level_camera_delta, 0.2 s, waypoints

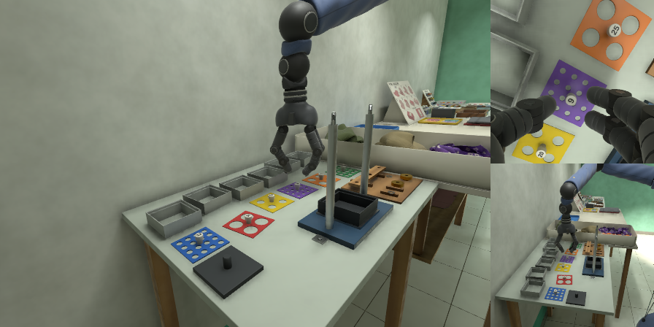R 134 218 661, 3 100 -2, 90 -4 -43, 32, tips 0 -29 176, 15 25 178, -15 25 178. Camera 286, -2 29 96, 100 6 0

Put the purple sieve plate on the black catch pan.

R500501499500500500490t500506499i500496499m500496499
